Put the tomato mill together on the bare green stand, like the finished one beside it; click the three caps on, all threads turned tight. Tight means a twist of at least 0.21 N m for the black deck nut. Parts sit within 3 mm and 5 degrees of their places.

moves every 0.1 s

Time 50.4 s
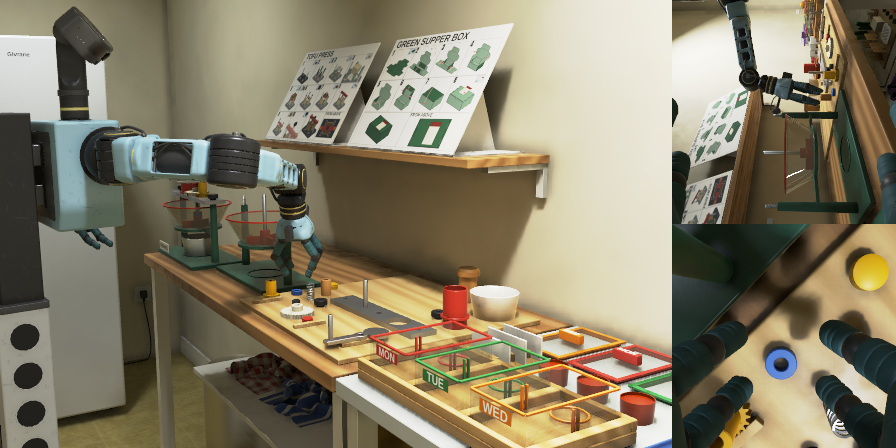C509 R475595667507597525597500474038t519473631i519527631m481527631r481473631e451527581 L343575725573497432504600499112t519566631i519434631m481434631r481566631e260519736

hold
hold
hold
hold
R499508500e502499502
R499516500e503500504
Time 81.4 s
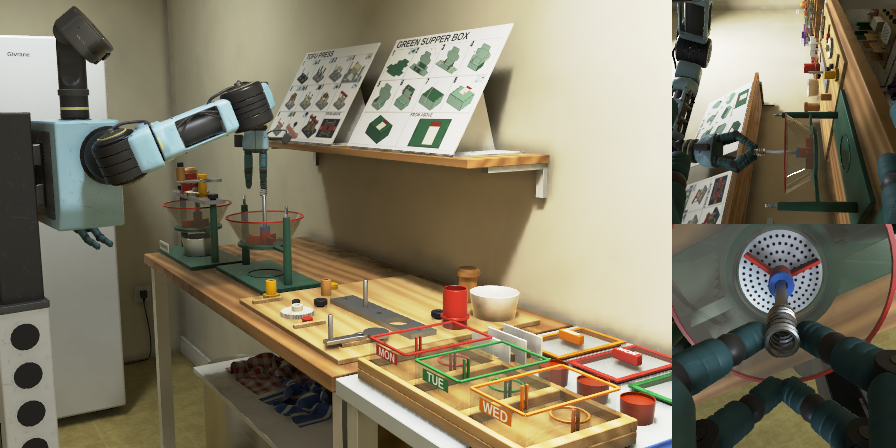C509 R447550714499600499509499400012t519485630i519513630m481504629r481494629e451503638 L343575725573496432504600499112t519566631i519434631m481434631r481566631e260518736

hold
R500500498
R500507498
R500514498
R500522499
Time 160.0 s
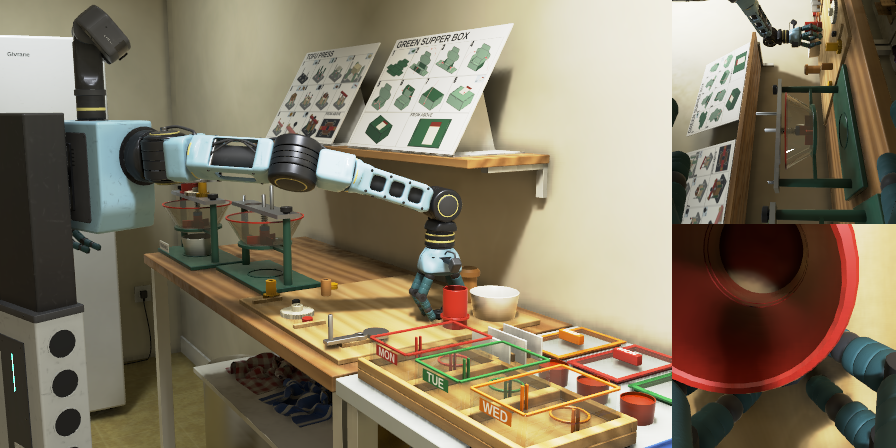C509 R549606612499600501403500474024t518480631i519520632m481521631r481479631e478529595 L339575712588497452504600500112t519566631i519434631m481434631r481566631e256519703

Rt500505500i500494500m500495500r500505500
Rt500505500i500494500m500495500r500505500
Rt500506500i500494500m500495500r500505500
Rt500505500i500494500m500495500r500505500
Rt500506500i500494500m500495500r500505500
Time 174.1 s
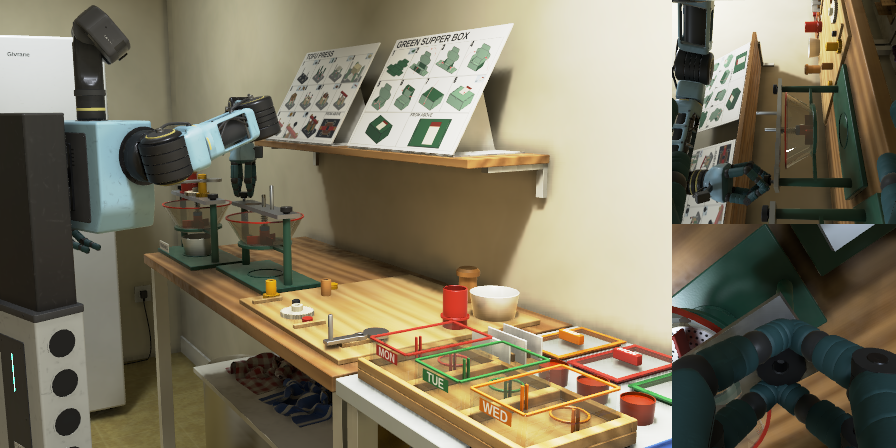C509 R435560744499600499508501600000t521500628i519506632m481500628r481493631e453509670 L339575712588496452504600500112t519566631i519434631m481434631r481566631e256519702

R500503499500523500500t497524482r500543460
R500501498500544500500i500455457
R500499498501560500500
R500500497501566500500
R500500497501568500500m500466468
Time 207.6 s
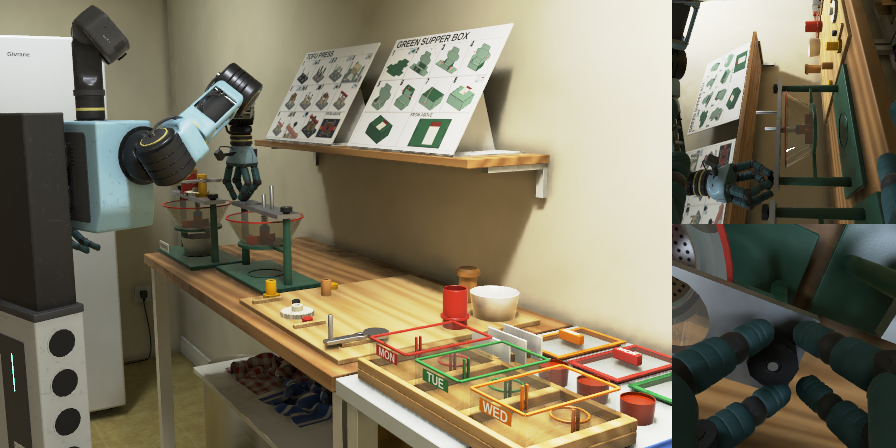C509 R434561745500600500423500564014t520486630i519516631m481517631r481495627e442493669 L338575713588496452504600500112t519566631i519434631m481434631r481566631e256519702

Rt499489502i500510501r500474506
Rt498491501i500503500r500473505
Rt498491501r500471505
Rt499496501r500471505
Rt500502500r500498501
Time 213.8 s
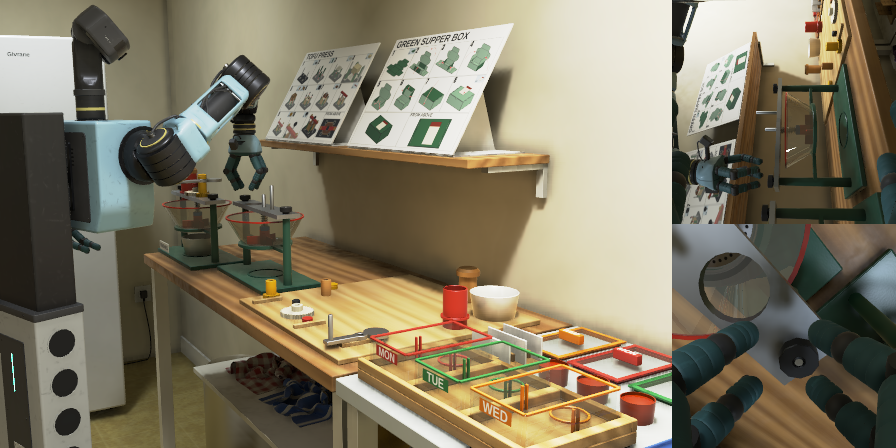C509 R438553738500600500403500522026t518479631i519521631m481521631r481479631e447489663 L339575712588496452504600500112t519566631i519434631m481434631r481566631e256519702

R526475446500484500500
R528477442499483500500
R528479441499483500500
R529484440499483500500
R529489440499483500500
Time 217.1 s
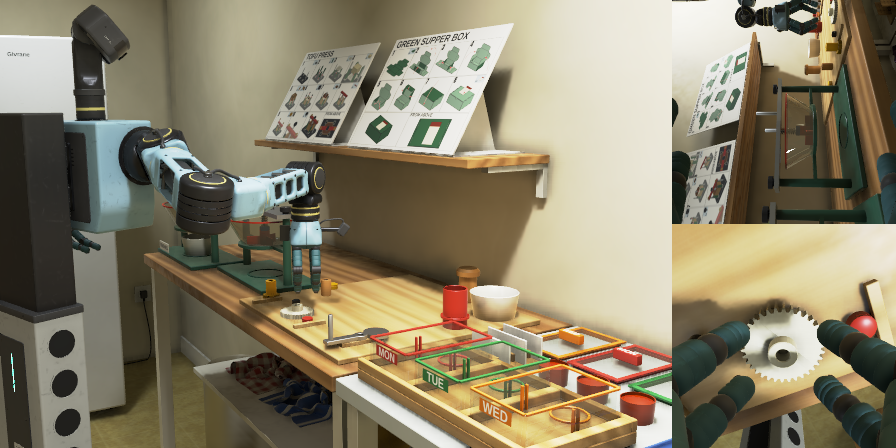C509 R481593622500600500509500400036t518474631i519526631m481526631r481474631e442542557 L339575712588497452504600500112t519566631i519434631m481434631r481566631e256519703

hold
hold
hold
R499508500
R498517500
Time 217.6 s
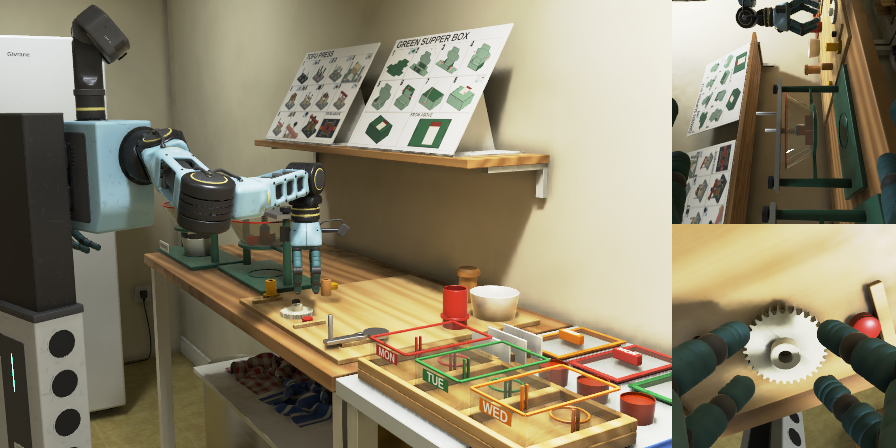C509 R481595622500600500509500400036t518474631i519526631m481526631r481474631e442542557 L339575712588497452504600500112t519566631i519434631m481434631r481566631e256519702

R498522500
R499522500e498502499
R499520500
R499517499
R500511500500499499500
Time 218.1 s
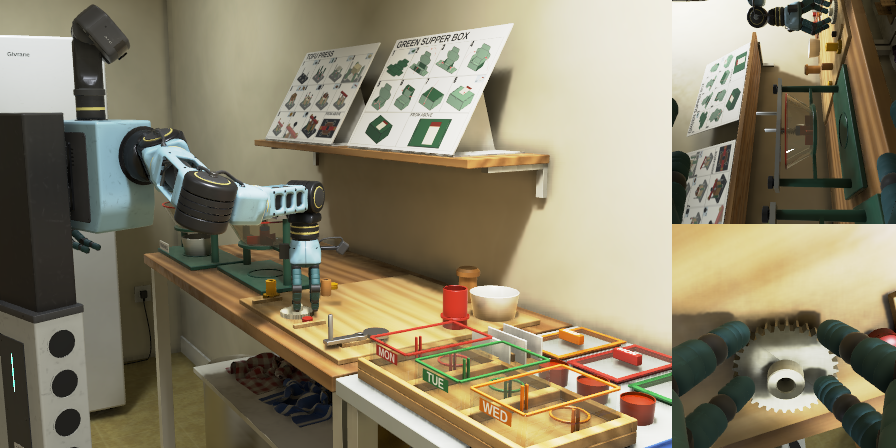C509 R481604622500600500509500400036t518474631i519526631m481526631r481474631e442542557 L339575712588497452504600500112t519566631i519434631m481434631r481566631e256519703

R500505500
hold
Rt500506500i500494500m500495500r500505500
hold
Rt500506500r500505500
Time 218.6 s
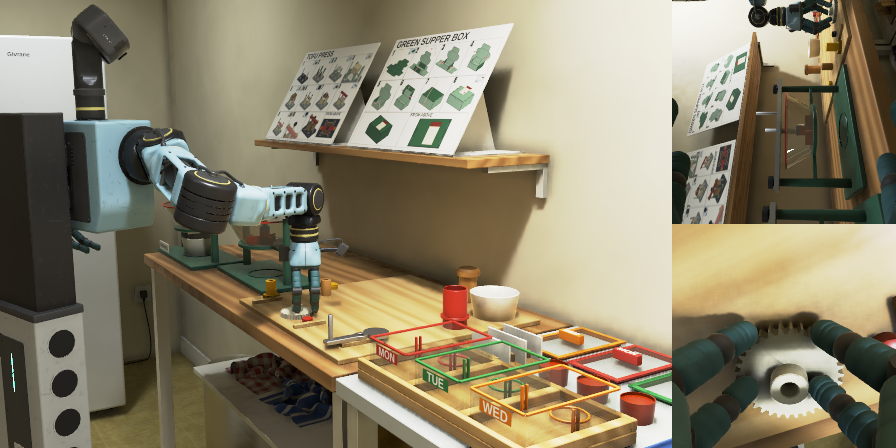C509 R481604622500600500510500400026t518479631i519521631m481523631r481477631e442542557 L339575712588496452504600500112t519566631i519434631m481434631r481566631e256519703

Rt500506500i500494500m500495500r500505500
Rt500506500i500494500m500501500r500505500
Rt500506500i500494500m500501500r500505500
Rt500506500i500494500r500505500
Rt500506500i500494500r500505500
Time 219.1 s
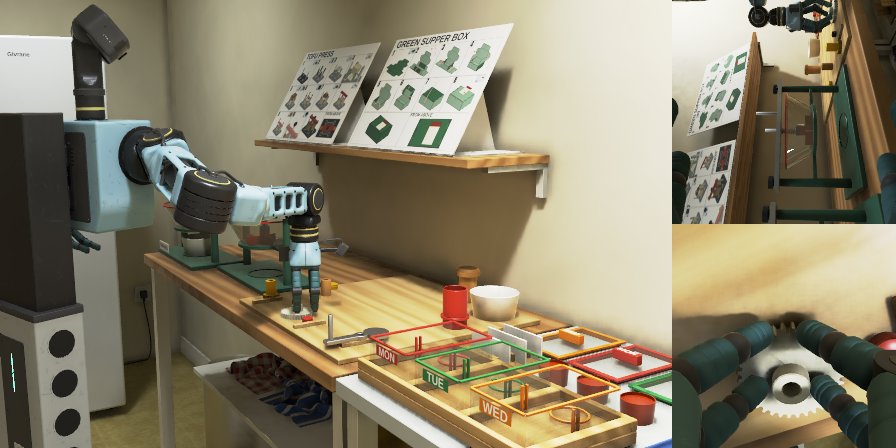C509 R481604622500600500510500400010t518488631i519514631m481524631r481483631e442542557 L339575712588496452504600500112t519566631i519434631m481434631r481566631e256519703

Rt500506500i500494500r500505500
Rt500506500i500494500r500505500
Rt500505500i500494500r500505500
Rt500502500r500501500
Rt500503498i500493496m500492498r500506497
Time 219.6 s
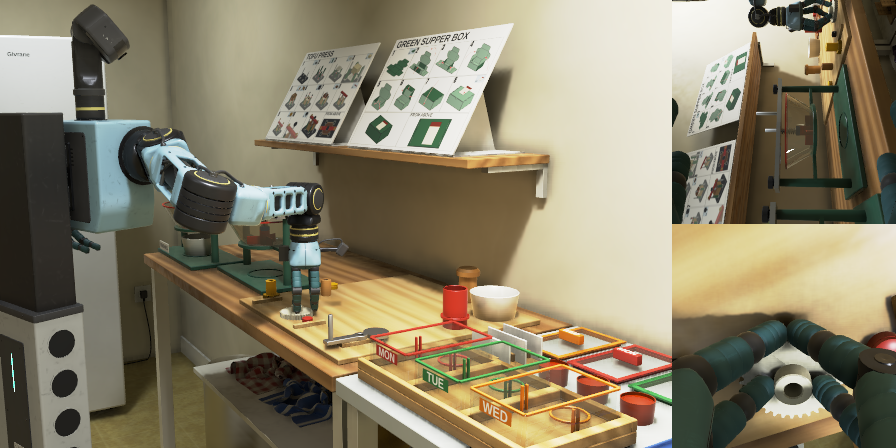C509 R481604622500600500510500400000t518494632i519509632m481524631r481487631e442542557 L339575712588496452504600500112t519566631i519434631m481434631r481566631e256519703

Rt500508495i500486492m500484495r500513494
Rt500513492i500479487m500477491r500521489
Rt500507497i500488494m500486496r500513495
Rt500501500i500497499m500496499r500504499
Rt500499500i500498499
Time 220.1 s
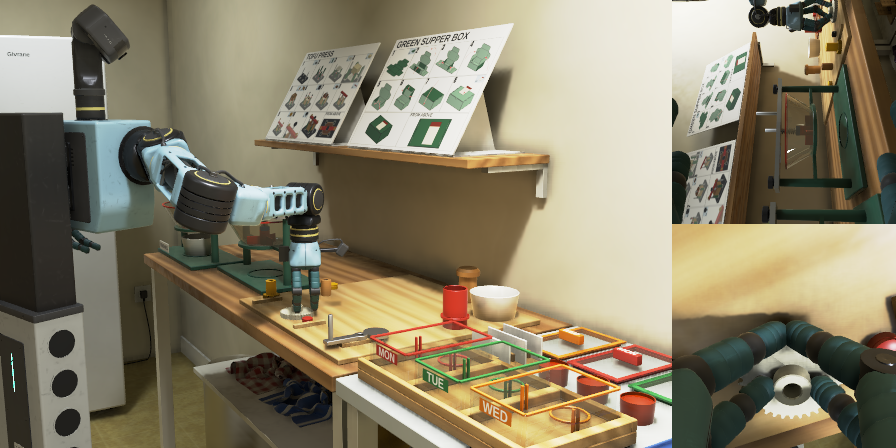C509 R481604622500600500510500400000t518495630i519507631m481523631r481487631e442542557 L339575712588496452504600500112t519566631i519434631m481434631r481566631e256519703

Rm500495499
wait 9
Rt500502500
hold
Ri500496499
Rt500502499
R500499500
R500491500i500496498
R500480500
R500465500e498504500
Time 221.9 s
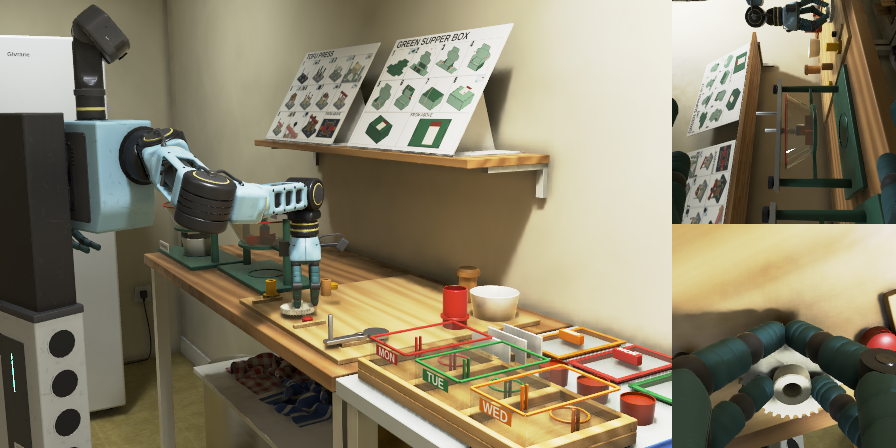C509 R481600622500600500510500400000t518494630i519507631m481523631r481487631e442541557 L339574712588497452504600500112t519566631i519434631m481434631r481566631e256519703

R499455502
R497452511500497500500
R494453523500493501500
R490458537500488501500
R487462547500485501500i500497498
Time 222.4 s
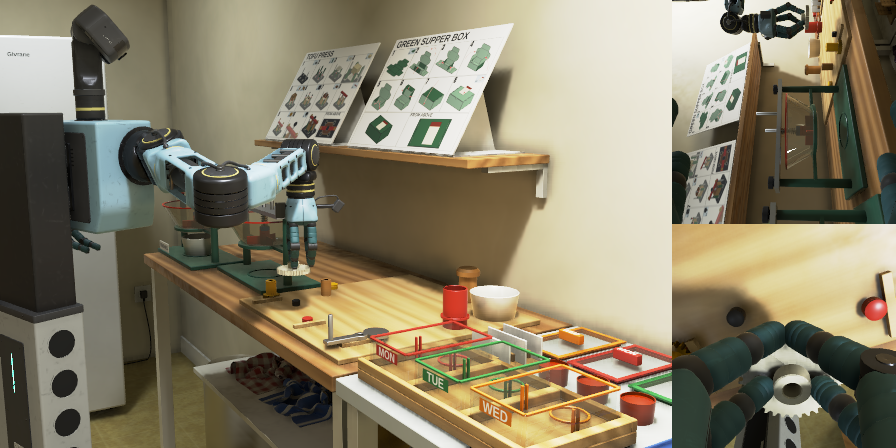C509 R478581630500600500519500402000t518494630i519507631m481523631r481487631e448540560 L339574712588496452504600500112t519566631i519434631m481434631r481566631e256519702

R485465554500483500500
R484466556500483500500
R483466556500482500500
R483466556501482501500
R483466556501482501500i500496499
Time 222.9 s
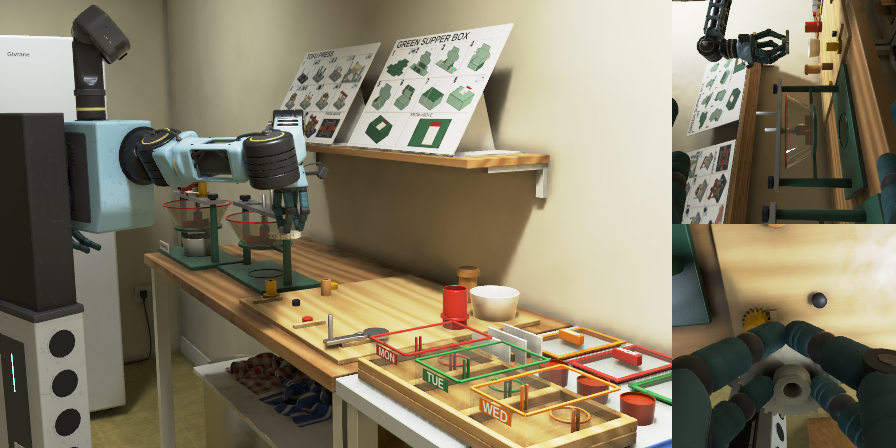C509 R472566654500600500543499410000t518494630i519508630m481523631r481487631e468526577 L339575712588496452504600500112t519566631i519434631m481434631r481566631e256519702

R484466556501482501500e527459555
R483466556501482500500e520458555
R483466555501483500500e513459556
R483466555501483500500
R483466555501482500500
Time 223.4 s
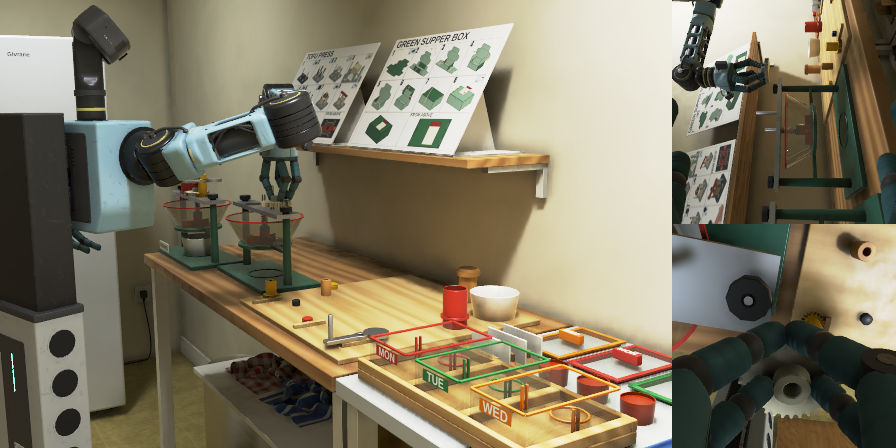C509 R464551678500600499565499424000t518494630i519507631m481523631r481486631e477509601 L339575712588496452504600500112t519566631i519434631m481434631r481566631e256519702

R483466556501482500500
R483467556501482501500
R483472558501482501500
R482478560501482500500e485481560
R481487562501482500500e482486561
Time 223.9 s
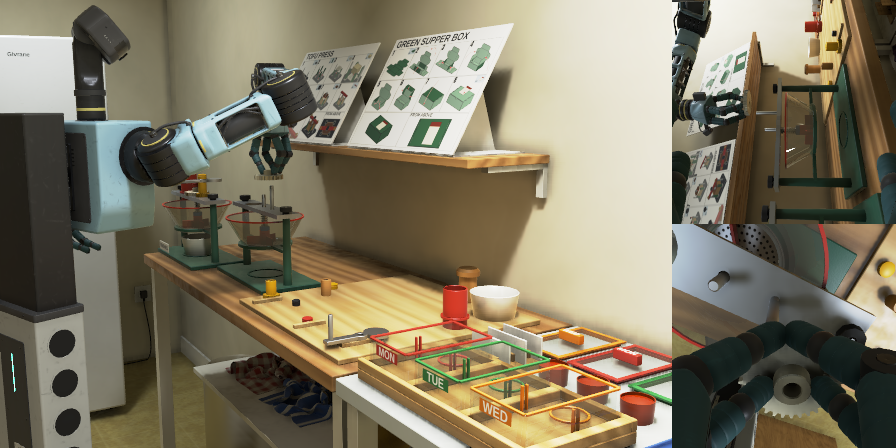C509 R457539703500600499583500444000t518494630i519507631m481523631r481487631e474498627 L339575712588496452504600500112t519566631i519434631m481434631r481566631e256519702

R482496560501483500500e480492558
R485511547501486500500
R491524532502491500500
R496530515
R499527505502498500500
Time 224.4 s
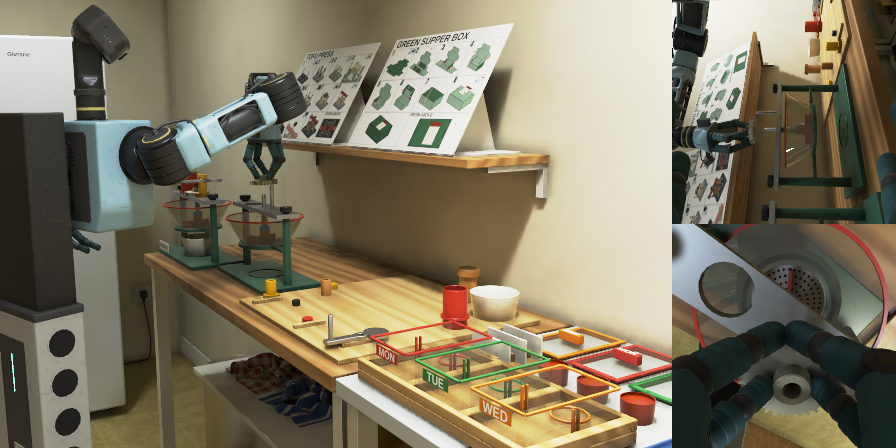C509 R452546719500600499591500458000t518494630i519507631m481523631r481486631e469498645 L339575712588496452504600500112t519566631i519434631m481434631r481566631e256519702

R500517500
R500508499
hold
hold
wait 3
R500499497
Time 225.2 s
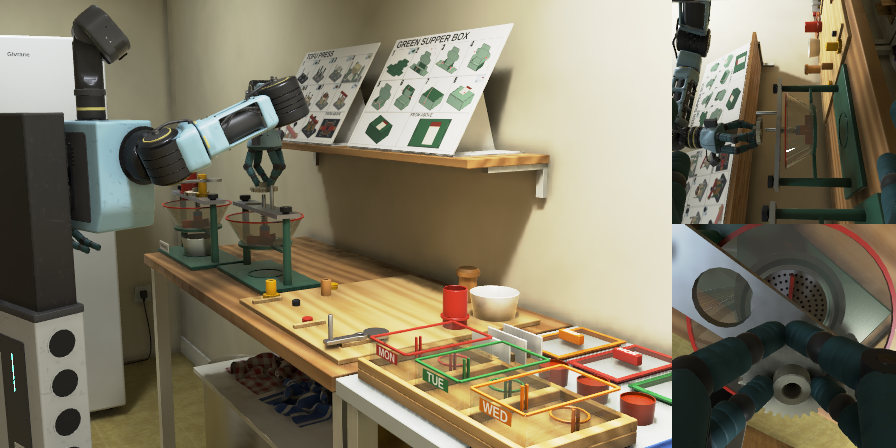C509 R452549720500600500591500458000t518494630i519507631m481523631r481486631e470500645 L339575712588496452504600500112t519566631i519434631m481434631r481566631e256519702

hold
R501499497
hold
hold
hold
Ri500497498
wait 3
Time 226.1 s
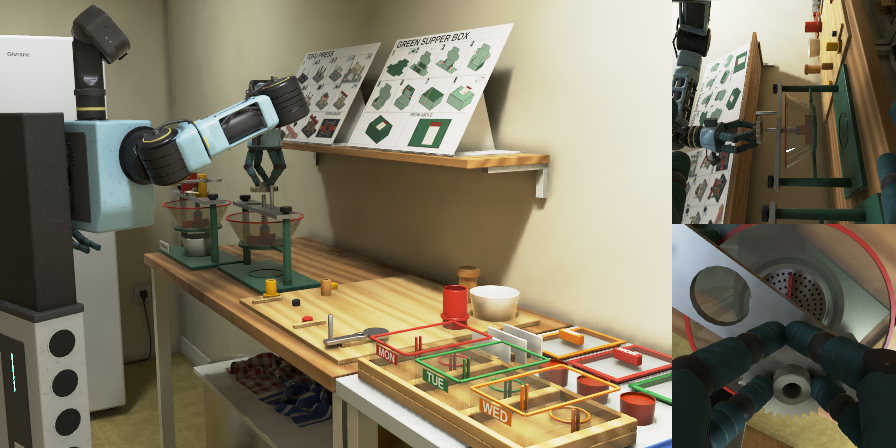C509 R452549719500600500591500458000t518494630i519508631m481523631r481486631e470500644 L339575712588496452504600500112t519566631i519434631m481434631r481566631e256519702

hold
Ri500496499
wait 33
R499501498500499500500
R498503498500497500500
R497504497500496501500
R498504497500496501500
R499502498
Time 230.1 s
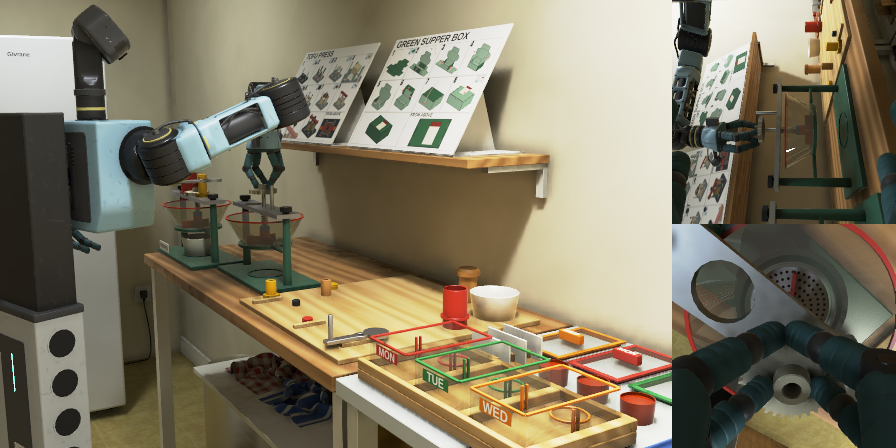C509 R451551719499600500593501462000t518494630i519508631m481523631r481486631e470501644 L339575712588496452504600500112t519566631i519434631m481434631r481566631e256519702

hold
R500501499
R500503498
R500504498
R500504498
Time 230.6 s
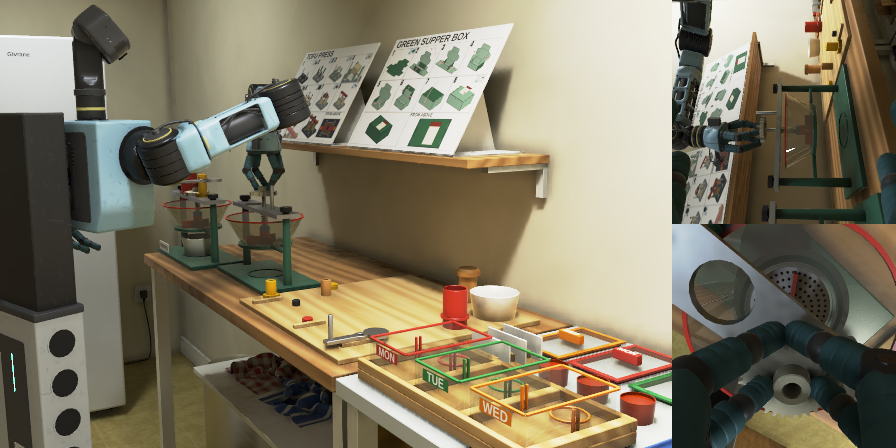C509 R451552719499600500593501463000t518494630i519508631m481523631r481487631e470501644 L339575712588496452504600500112t519566631i519434631m481434631r481566631e256519702

hold
hold
hold
hold
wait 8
R500506499
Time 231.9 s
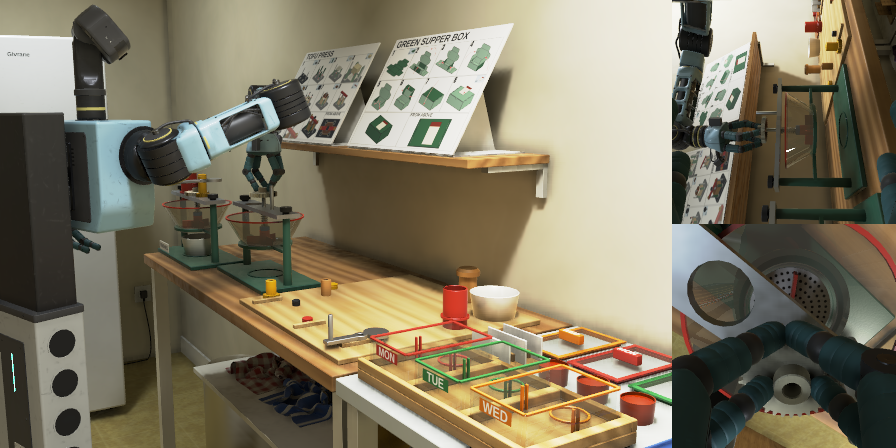C509 R451552719499600500593501463000t518494630i519508631m481523631r481487631e471501644 L339575712588496452504600500112t519566631i519434631m481434631r481566631e256519702

R500511499
R500516498
R501515498
R501513498
R500509499
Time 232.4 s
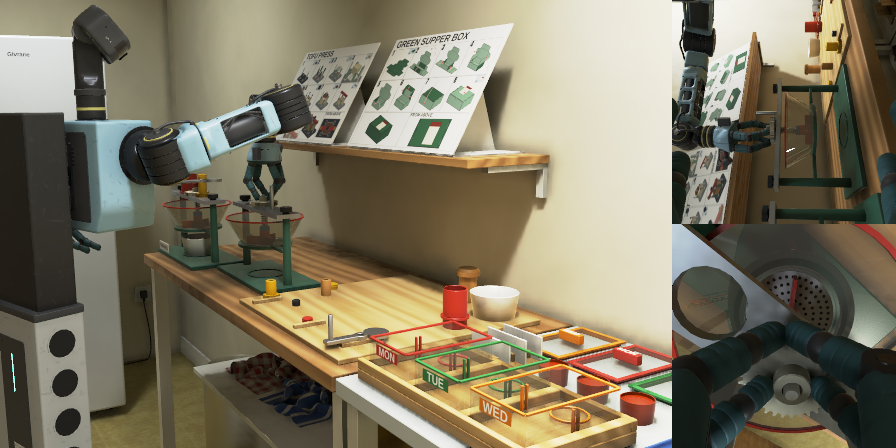C509 R452559719499600500593501463000t518494630i519508631m481523631r481486631e471504644 L339575712588496452504600500112t519566631i519434631m481434631r481566631e256519702

Rt500496500i500502499m500497499r500500499
Rt500486501i500512501m500501500r500493500
R500500498t500480501i500518501m500504500r500488500
Ri500517500r500488500
Rt500491500i500511500r500492500
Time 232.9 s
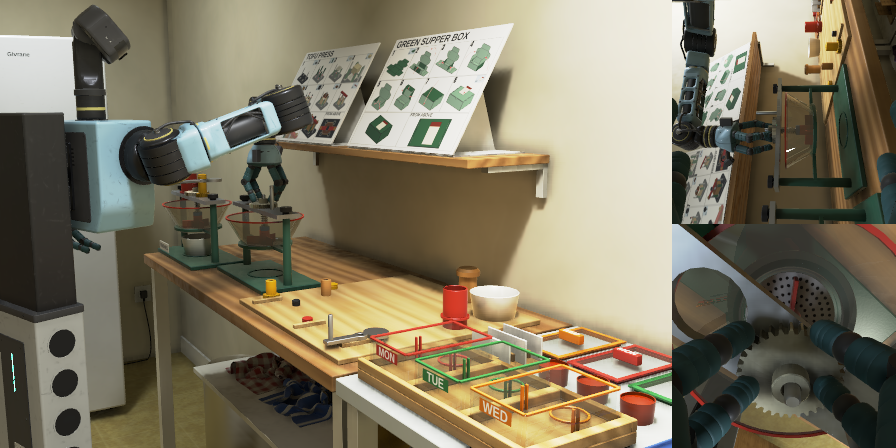C509 R452560719499600500593501463032t518475631i519524631m481526631r481475631e472504644 L339575712588496452504600500112t519566631i519434631m481434631r481566631e256519702

hold
Ri500502500
hold
hold
hold
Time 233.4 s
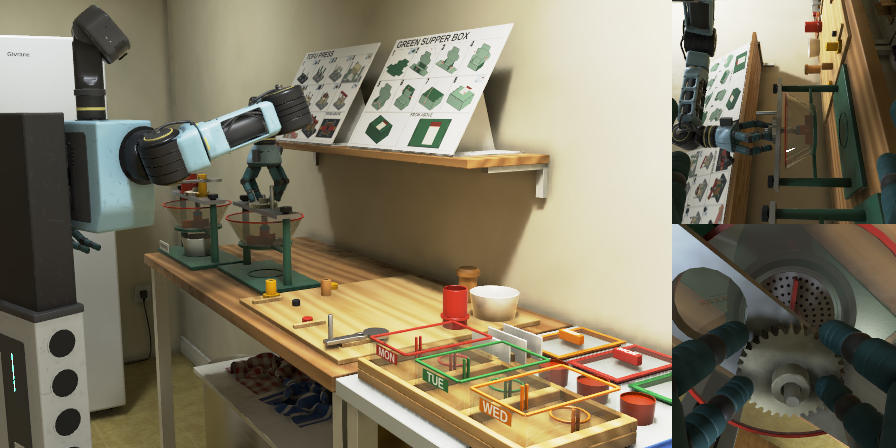C509 R452560719499600500593501463037t518473631i519527631m481527631r481473631e472504644 L339575712588496452504600500112t519566631i519434631m481434631r481566631e256519702

hold
hold
R500489498
R502478496t500501500i500499500m500499500r500501500
R508469489500497500500t500505499i500493499m500493499r500507499
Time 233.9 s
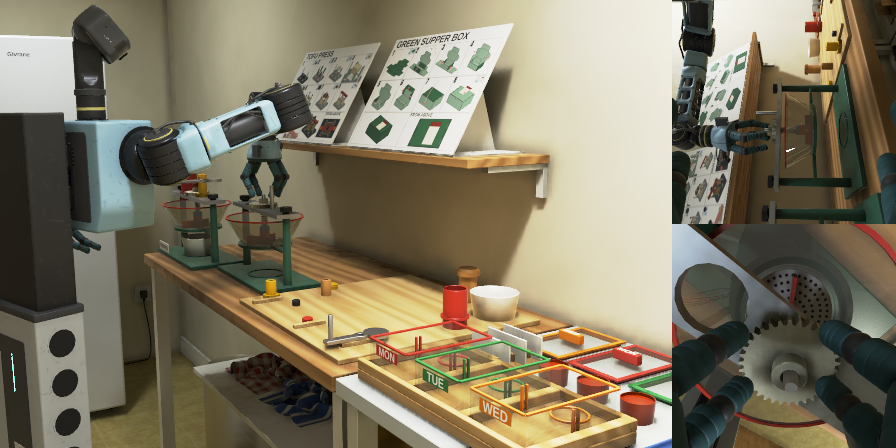C509 R452555718499600500593501463036t518474631i519527631m481527631r481473631e471503644 L339575712588496452504600500112t519566631i519434631m481434631r481566631e256519702

R516465479500495500500t500501500i500499500m500499500r500501500
R525466466500492500500i500499500m500499500r500501500e507490468
R532468456500490500500t500499500e510493458
R533478447500487500500i500501500m500501500r500499500e512501450
R531489441499486500500e512508446
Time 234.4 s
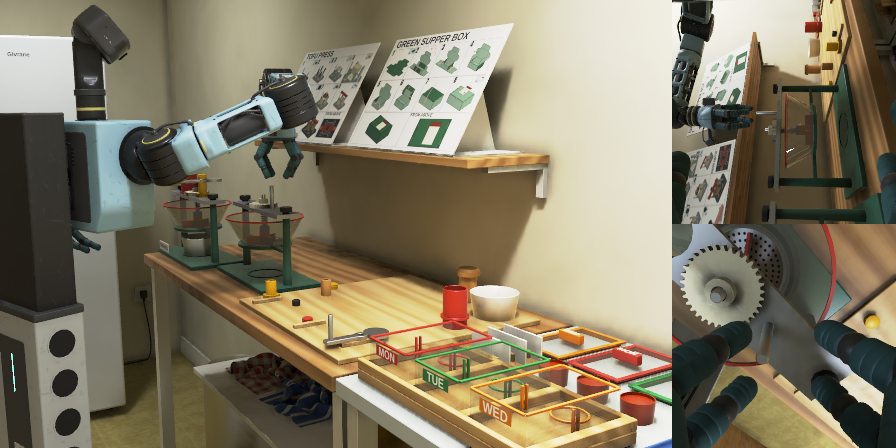C509 R463542703499600501597501476033t518475631i519525631m481525631r481475631e475500630 L339575712588496452504600500112t519566631i519434631m481434631r481566631e256519702

R524506439499486500500e510514443
R518520439499487500500
R513530439499488500500
R510535440499488500500
R508537440499488500500
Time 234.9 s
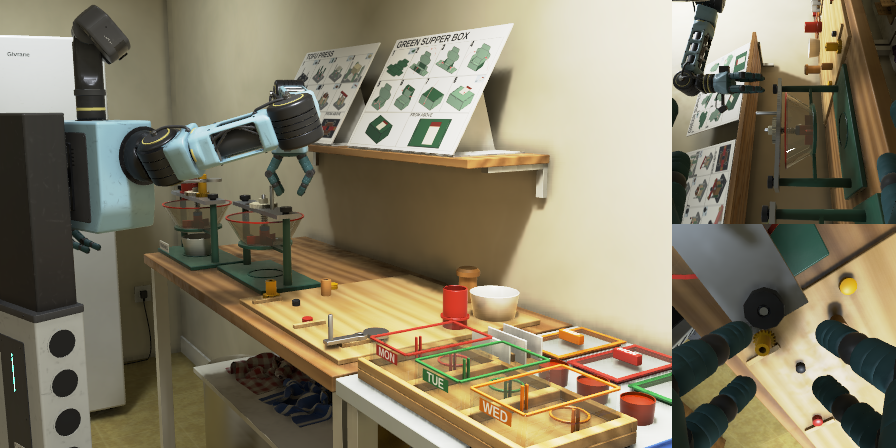C509 R471552677499600501600501495034t518475631i519525631m481525631r481475631e478510604 L339575712588497452504600500112t519566631i519434631m481434631r481566631e256519703

R507538441499488500500
R507538441499488500500
R507538441499488500500
R507538441499487500500
R507538441499488500500
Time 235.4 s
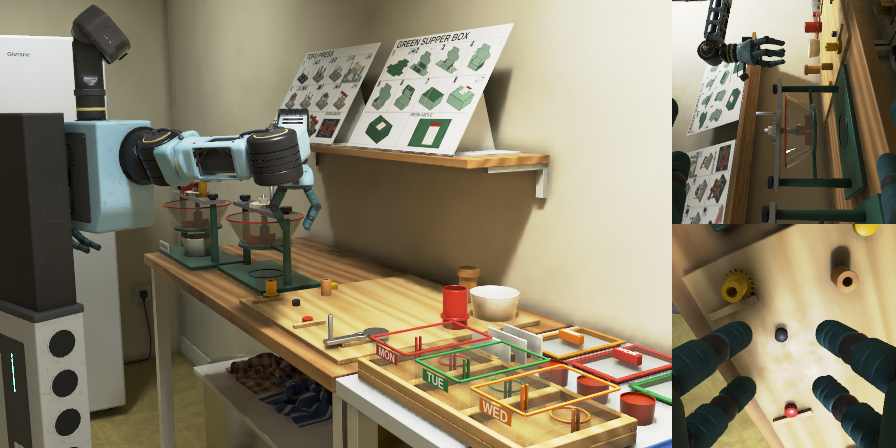C509 R475568652499600501599500514034t518475631i519525631m481525631r481475631e470525579 L339575712588497452504600500112t519566631i519434631m481434631r481566631e256519703

R507538441499488500500
R507537441499488500500e451530455
R507537442499488500500e447528459
R507538442500488500500e444525466
R508538442500488499500
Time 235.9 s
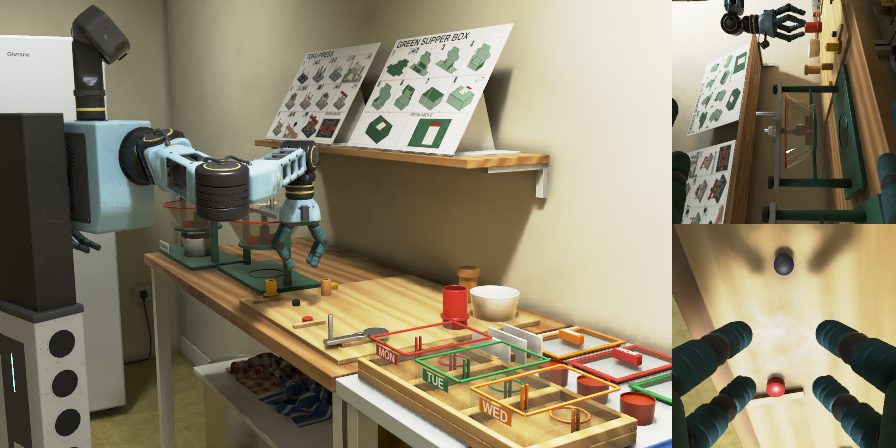C509 R478585627499600501595500531034t518475631i519525631m481525631r481475631e449537559 L339574712588497452504600500112t519566631i519434631m481434631r481566631e256519702

R507537444499488499500
R506531452499490499500
R505524463499492500500e470502490
R503514477499495500500e482503495
hold
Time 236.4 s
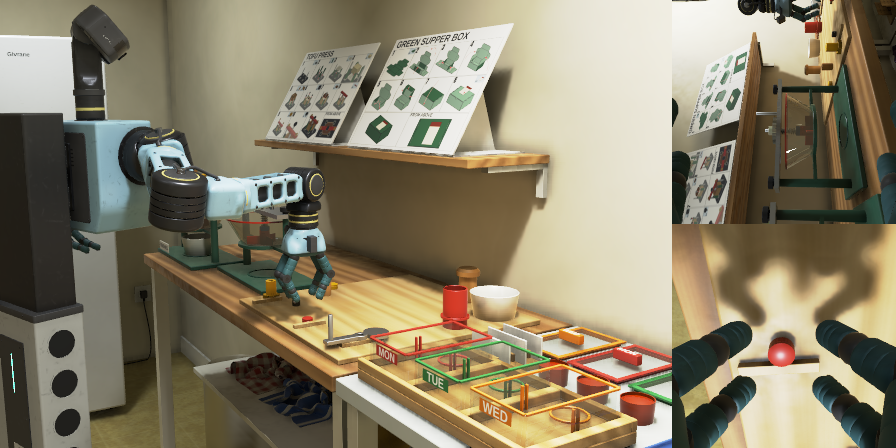C509 R481595610500600501590500543034t518475631i519525631m481525631r481475631e431540552 L339574712588497452504600501112t519566631i519434631m481434631r481566631e256519702

hold
hold
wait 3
R500501502
hold
R500500502
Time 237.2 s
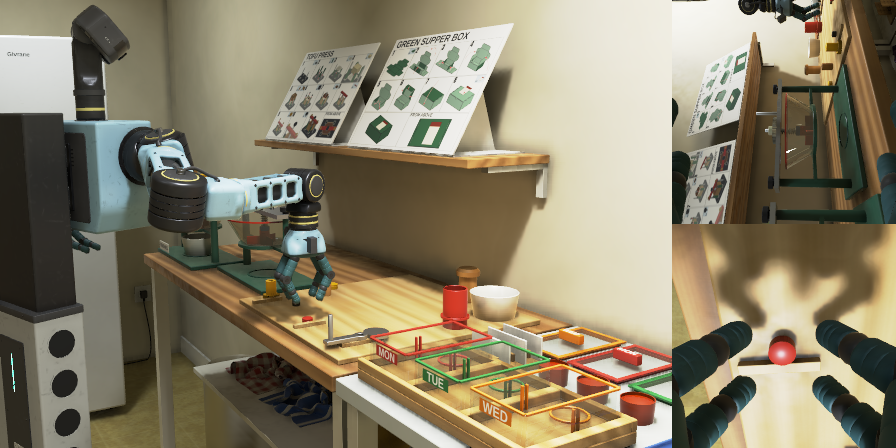C509 R481596610500600500590500543034t518475631i519525631m481525631r481475631e431540552 L339574712588497452504600500112t519566631i519434631m481434631r481566631e256519702

hold
hold
hold
R499509500
R499517500
R499522500
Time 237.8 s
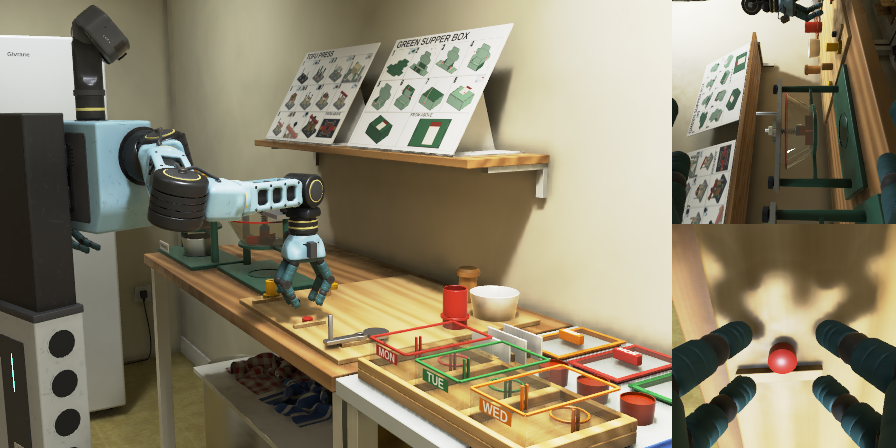C509 R481599610500600500590500543034t518475631i519525631m481525631r481475631e431540552 L339574712588497452504600500112t519566631i519434631m481434631r481566631e256519702

R499521500
R499519500e501502501
R499517500e500504501
R500511500e500503501
hold
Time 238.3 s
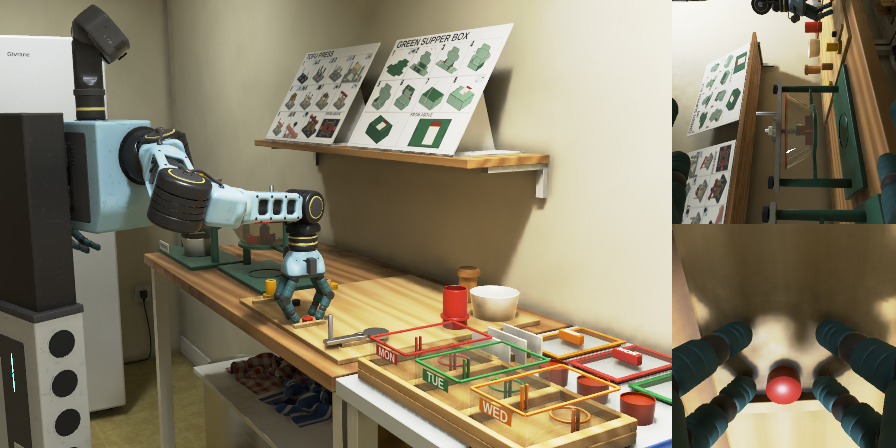C509 R480607610500600500590500543034t518475631i519525631m481525631r481475631e432540552 L339574712588497452504600500112t519566631i519434631m481434631r481566631e256519703

hold
Rt500505500i500496500m500496500r500505500
hold
Ri500496500m500496500r500505500
Rt500504500i500496500m500496500r500505500
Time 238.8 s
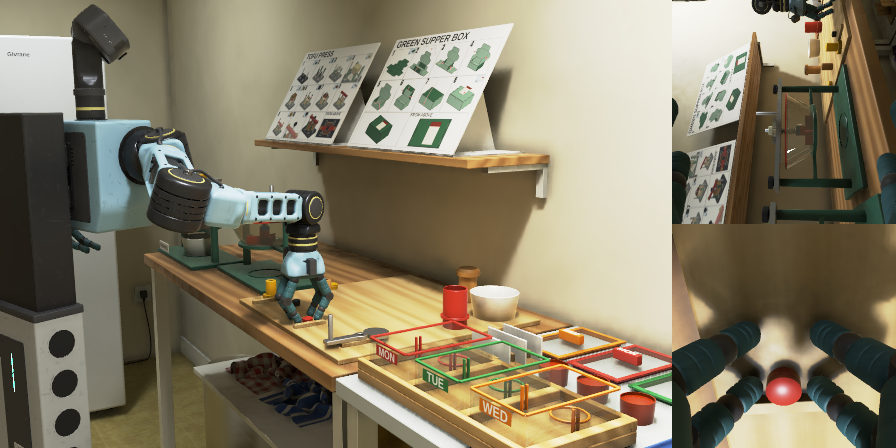C509 R480607610500600500590500543025t518480631i519522631m481521631r481480631e432540552 L339575712588497452504600500112t519566631i519434631m481434631r481566631e256519703

Rt500504500i500496500m500496500r500505500
Rt500504500i500496500m500496500r500505500
Rt500504500i500496500m500496500r500505500
Rt500504500i500496500m500501500r500499500
Rt500504500i500496500m500501500r500499500
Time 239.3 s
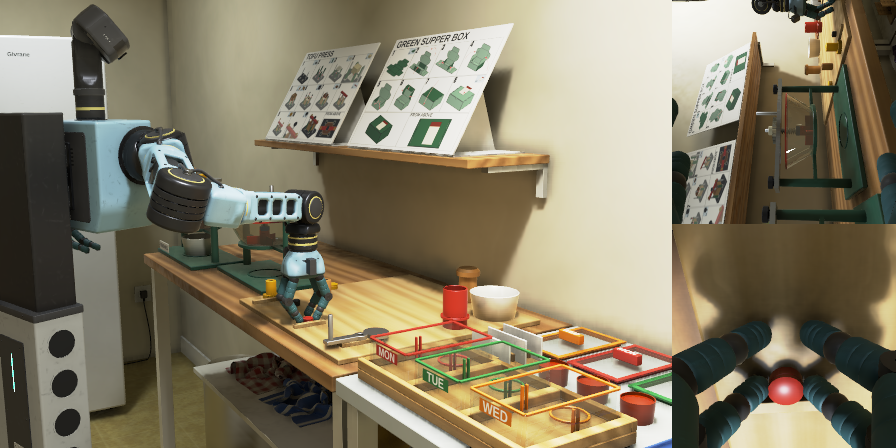C509 R480607610500600500590500543013t518486631i519516631m481519631r481483631e432540552 L339575712588496452504600500112t519566631i519434631m481434631r481566631e256519703

Rt500504500i500496500
Rt500504500i500496500
Rt500505500i500496500
Rt500505500i500501500
Rt500505500
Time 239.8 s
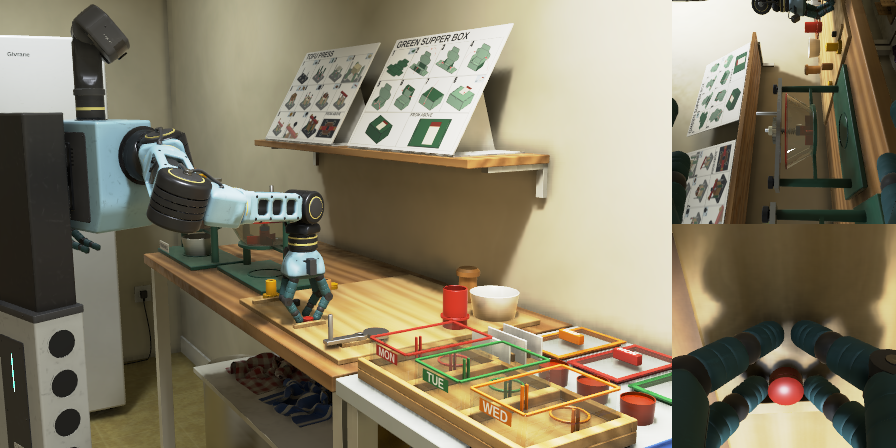C509 R480607610500600500590500543003t518493631i519512631m481519631r481482631e432540552 L339575712588497452504600500112t519566631i519434631m481434631r481566631e256519703

Rt500501499i500497499m500497499r500504499
Rt500504497i500489496m500489496r500511496
Rt500508495i500482492m500482493r500519492
Rt500511494i500480490m500478491r500522490
Rt500505498i500491496m500487496r500513495
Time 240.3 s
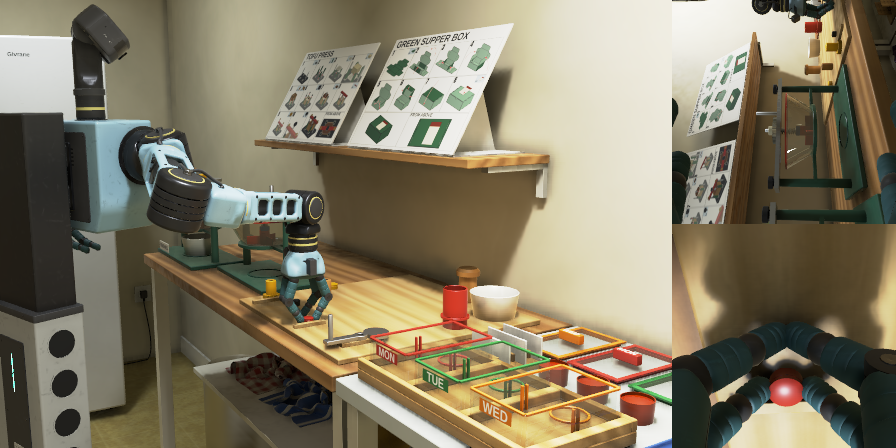C509 R480607610500600500590500543000t518496629i519507629m481517630r481485630e432540552 L339574712588497452504600500112t519566631i519434631m481434631r481566631e256519703

Rt500499501i500500501m500497499r500503499
Rt500498501i500501500
Rm500496499
hold
Rt500505497i500492496m500488496r500512496
Rt500511495i500483492m500480492r500520492
Rt500512494i500482491m500478491r500522490
Rt500504498i500492496m500487495r500512495
Rt500498501i500502501m500496499r500503499
Rt500497501
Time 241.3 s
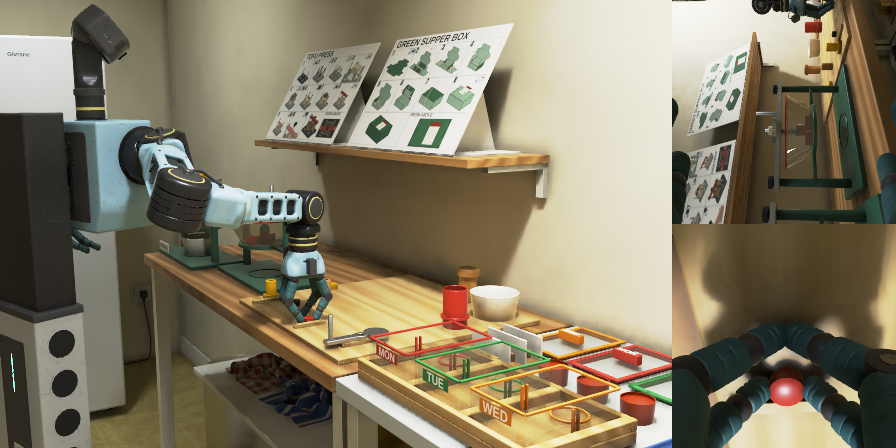C509 R480607610500600500590500543000t518494630i519508629m481518631r481484631e432540552 L339574712588497452504600500112t519566631i519434631m481434631r481566631e256519703

Rm500496499
Rt500502499i500497499m500492498r500508498
Rt500508496i500489494m500484494r500516494
Rt500512493i500483490m500478490r500522489
Rt500508495i500488493m500482492r500518492
Rt500501499i500498499m500492497r500508497
Rt500497501i500503501m500497499r500503499
Rm500496499
hold
